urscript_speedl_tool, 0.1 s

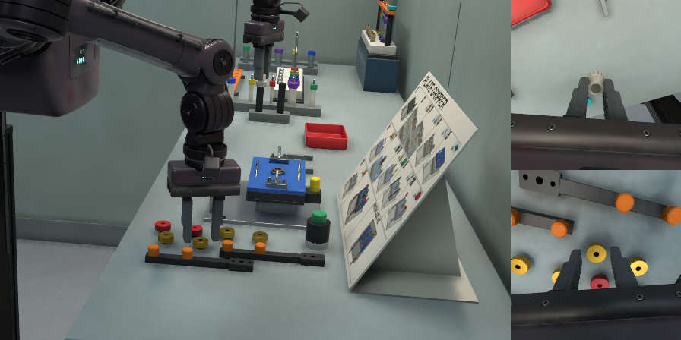R -57 500 1157, 0 100 0, -97 0 -26, 35. L 36 342 1728, 0 100 0, -48 0 -88, 17. Base. Camera 525, 2 32 95, 100 -6 0

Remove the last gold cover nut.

speedl(in_tool([0.001, 0.002, -0.036, 0.00, 0.00, 0.00]), a=5) # right
rq_move(173) # right
speedl(in_tool([-0.003, 0.000, -0.001, 0.00, 0.00, 0.00]), a=5) # left
rq_move(255) # left
set_base([0.000, 0.000, 0.00])
